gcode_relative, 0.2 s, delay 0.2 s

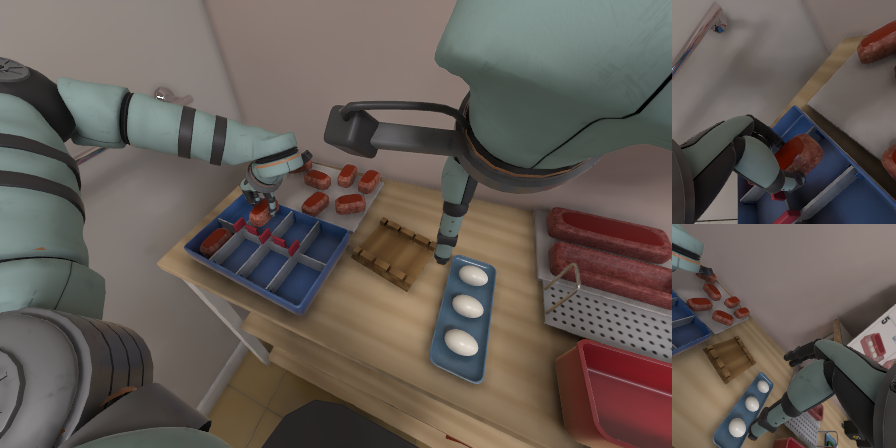R 342 23 302, 0 0 -100, 100 0 0, 81, tips 13 -10 103, 18 89 104, 3 90 105. L 442 398 78, 0 0 -100, -5 -100 0, 21, tips 13 -16 105, 13 -61 105, 5 -38 54. Base. Head 26 41. Camera 137 39 491, 59 33 -74, 43 -90 -6

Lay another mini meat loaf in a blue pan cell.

T1 G91 G1 X0.3 Y0.1 Z-0.1
T2 G91 G1 X0.5 Y0.5 Z-18.9 A0.0 B0.0 C0.0 S6.4
